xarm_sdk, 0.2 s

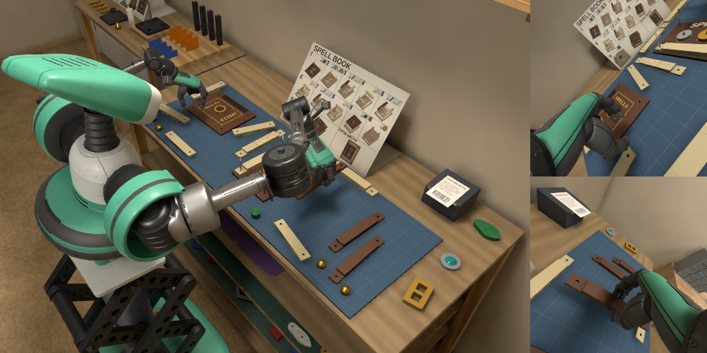R 564 -195 117, 1 0 -100, 0 -100 0, 21, tips 14 29 125, 24 65 125, 7 66 126, -10 42 59, -21 41 53. L 479 354 109, 1 -2 -100, -95 31 -1, 36, tips 15 -21 124, 24 -73 126, 7 -72 125, -9 -40 66, -21 -39 59. Base. Camera -193 -859 1081, 46 56 -70, 77 -63 0
right.set_servo_cartesian([564.2, -195.2, 117.1, 179.8, -0.4, 0.1])
right.set_gripper_position(190)
right.move_thumb(14.4, 28.7, 124.6)
right.move_index(23.6, 64.8, 125.3)
right.move_middle(6.6, 65.6, 125.8)
right.move_ring(-10.3, 41.5, 58.7)
right.move_little(-21.4, 40.8, 53.4)
left.set_servo_cartesian([478.6, 353.7, 109.1, -179.2, -0.9, -107.9])
left.set_gripper_position(320)
left.move_thumb(14.8, -21.2, 123.9)
left.move_index(24.1, -72.6, 125.9)
left.move_middle(6.7, -72.1, 125.2)
left.move_ring(-9.5, -40.1, 66.2)
left.move_little(-21.2, -38.7, 59.5)
base.move(0.0, 0.0, 0.0)

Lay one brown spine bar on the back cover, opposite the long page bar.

right.set_servo_cartesian([555.1, -135.5, 116.7, 180.2, -0.7, 0.1])
right.set_gripper_position(62)
right.move_thumb(14.7, 34.5, 123.5)
right.move_index(23.1, 61.4, 124.4)
right.move_middle(6.4, 62.9, 124.4)
right.move_ring(-9.7, 41.0, 59.2)
right.move_little(-20.9, 40.8, 53.4)
left.set_servo_cartesian([464.7, 410.8, 108.7, -179.6, -0.7, -93.9])
left.set_gripper_position(316)
left.move_thumb(14.6, -21.2, 123.8)
left.move_index(23.9, -73.2, 125.8)
left.move_ring(-9.5, -40.1, 66.3)
left.move_little(-21.0, -38.7, 59.5)
base.move(-0.1, -0.1, 0.0)
